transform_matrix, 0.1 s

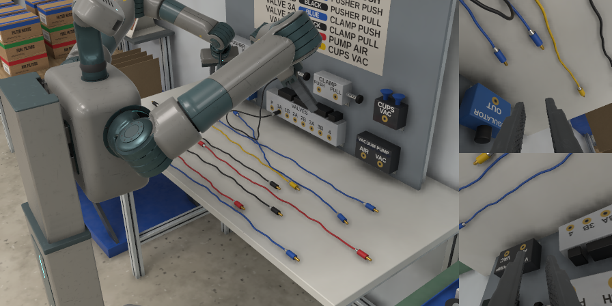R 689 -77 216, 45 -34 -83, 60 80 0, 30. L 617 382 161, 21 53 -82, -93 38 0, 30. Base. Camera -313 -1286 979, 43 74 -51, 85 -52 -3
right matrix: -0.662 0.600 0.450 0.689 0.493 0.800 -0.341 -0.077 -0.564 -0.004 -0.825 0.216; gripper: 0.030
left matrix: -0.313 -0.925 0.215 0.617 -0.761 0.379 0.527 0.382 -0.569 0.001 -0.822 0.161; gripper: 0.030
base: 0.000 0.000 0.000

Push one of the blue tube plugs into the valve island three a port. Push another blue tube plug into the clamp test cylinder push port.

right matrix: -0.534 0.764 0.363 0.668 0.627 0.645 -0.437 -0.132 -0.568 -0.006 -0.823 0.190
left matrix: -0.266 -0.947 0.181 0.634 -0.779 0.322 0.538 0.367 -0.568 0.002 -0.823 0.148
